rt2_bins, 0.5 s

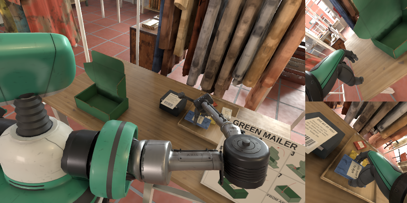R 485 -503 58, 0 -1 -100, 90 -43 1, 65, tips 15 6 125, 23 86 125, 6 86 126, -10 41 57, -22 41 52. L 563 283 139, 11 -7 -99, -83 55 -13, 59, tips 14 -9 124, 24 -84 125, 6 -84 125, -9 -40 66, -22 -39 60. Base. Camera -175 -291 714, 75 3 -66, 11 -99 7

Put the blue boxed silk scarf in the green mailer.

0 126 155 171 128 128 128 121 128 128 128 128 128 128 128 128 128 128 128 128 128 129 127 128 128 128 128 128 128 96 128 128 128 128 128 128 128 128 128 128 128 128 128 128 128 128 128 128
